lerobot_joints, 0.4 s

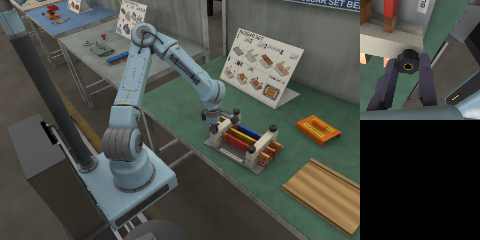R joints -42 55 -79 133 50 70 136, 412 -79 106, 0 0 -100, -84 -55 0, 29. Torso joints 564. Camera -119 -666 824, 42 65 -63, 78 -62 -12
{"j1.pos": -42.1, "j2.pos": 55.1, "j3.pos": -78.5, "j4.pos": 133.2, "j5.pos": 50.1, "j6.pos": 69.8, "j7.pos": 135.7, "grip.pos": 40, "t1.pos": 564.0}

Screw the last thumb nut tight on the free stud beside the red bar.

{"j1.pos": -42.0, "j2.pos": 55.1, "j3.pos": -78.3, "j4.pos": 133.2, "j5.pos": 50.3, "j6.pos": 69.6, "j7.pos": 135.3, "grip.pos": 61, "t1.pos": 563.8}
